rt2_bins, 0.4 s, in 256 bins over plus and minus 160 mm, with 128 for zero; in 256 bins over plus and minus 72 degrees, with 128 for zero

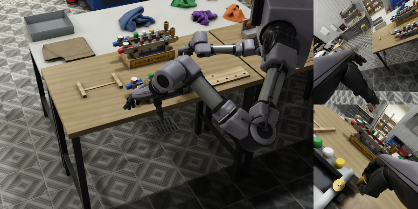R 388 -464 112, 1 1 -100, 64 -77 0, 24, tips 15 27 124, 22 66 125, 5 67 125, -12 42 56, -28 39 51. L 480 400 458, 0 0 -100, -82 57 0, 96, tips 15 12 123, 26 -105 124, 5 -106 125, -16 -106 122, -40 -102 103. Base. Camera 334 1490 1335, 8 -79 -61, -99 -10 -1

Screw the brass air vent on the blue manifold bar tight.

0 128 128 128 128 128 46 231 127 120 131 129 132 130 128 131 129 128 128 128 128 128 128 128 128 128 128 128 128 0 128 128 128 128 128 128 128 128 128 128 128 128 128 128 128 128 128 128
